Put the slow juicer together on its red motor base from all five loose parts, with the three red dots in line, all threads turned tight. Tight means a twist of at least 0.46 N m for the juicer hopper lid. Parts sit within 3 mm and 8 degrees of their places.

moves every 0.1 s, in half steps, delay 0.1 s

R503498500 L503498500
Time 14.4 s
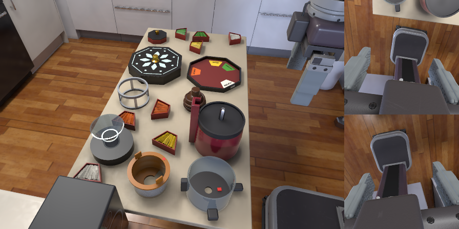C547 R610575402499600500525500597094e649460397 L561572333501600500525500597094e609466317

B503498503
B510493511
B520486522
B529480532
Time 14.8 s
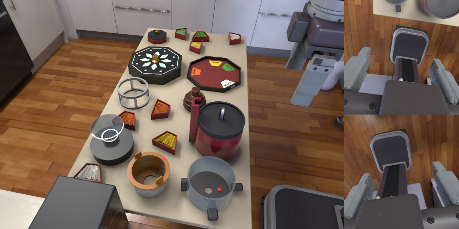C547 R608575402499600501523500597094e647460398 L560571333500600500523500597094e608466318

B538474542
L493502507 B546469549
B551466555
R497500500 B554465559
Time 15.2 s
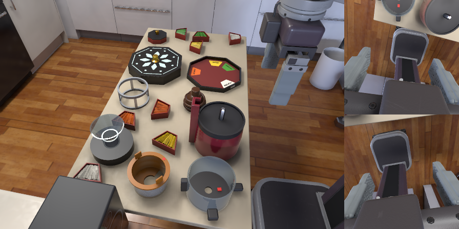C547 R586575409499600500510500599094e628460408 L548571334501600500510500599094e599467323

B555465560
B554465558
B551467555
B546470550
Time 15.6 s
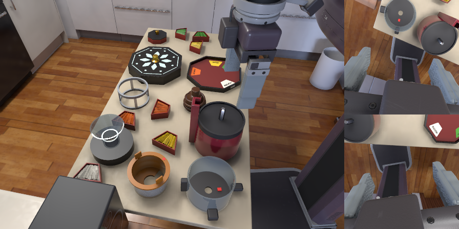C547 R556575412500600500493500600094e598460418 L532572331501600500493500600094e584467330

B539474543
B531479534
B522485524
B512492513
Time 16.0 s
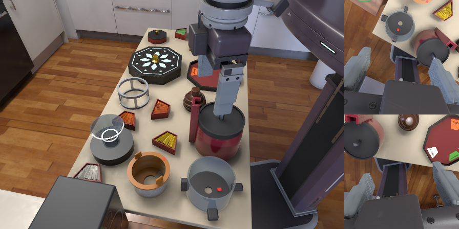C547 R536575411500600500481500598094e576460422 L521572328501600500481500598094e573466333

hold
hold
hold
hold
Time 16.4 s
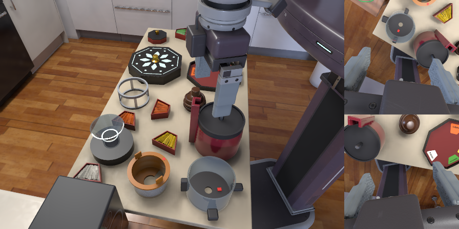C547 R535575410499600500480500598094e572460423 L521571327501600500479500598094e571466333

hold
hold
hold
hold
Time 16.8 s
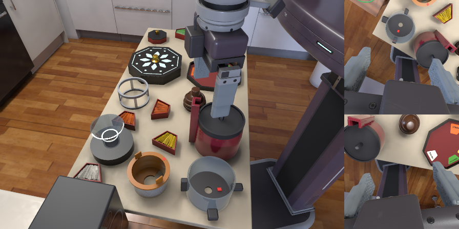C547 R534575410500600500480500598094e571460423 L520572327501600500479500598094e571467333

hold
R503502500 L503502500
R500514500e497516500 L500514500e497516500
R500530500e500532500 L500530500e500532500
